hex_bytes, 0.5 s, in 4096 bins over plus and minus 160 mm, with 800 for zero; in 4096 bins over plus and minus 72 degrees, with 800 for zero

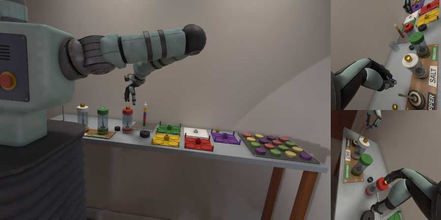R -160 196 913, 0 100 0, -56 0 83, 68, tips 12 -1 104, 20 80 105, 6 80 105. L -503 201 970, 1 100 0, -63 1 -77, 4, tips 13 -30 105, 21 -49 106, 6 -45 105. Base. Camera 1244, 2 24 97, 100 -8 0

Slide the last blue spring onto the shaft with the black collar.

80180580080080080026F8008008008008008008008008007848DF8338017FF7B4FFF800800800800800800800800800800800800
